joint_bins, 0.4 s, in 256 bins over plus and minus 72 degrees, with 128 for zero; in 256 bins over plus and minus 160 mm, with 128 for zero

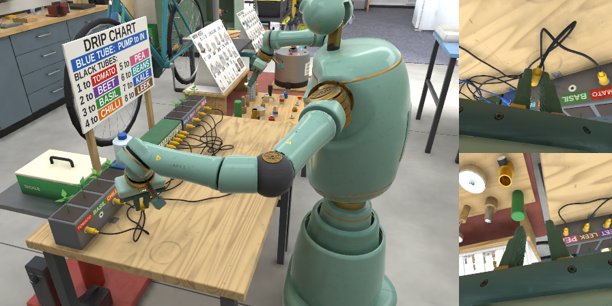R joints 122 86 -102 133 105 -92 76, 456 -360 155, 42 0 -91, 0 100 1, 30. L joints 77 78 -62 81 129 -90 -21, 535 495 100, 28 -31 -91, 73 68 -1, 12. Torso joints 231. Base. Camera 74 1173 692, 26 -83 -49, -96 -29 -2

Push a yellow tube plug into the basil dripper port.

128 128 128 128 128 128 128 69 133 114 124 124 89 142 199 0 128 128 128 128
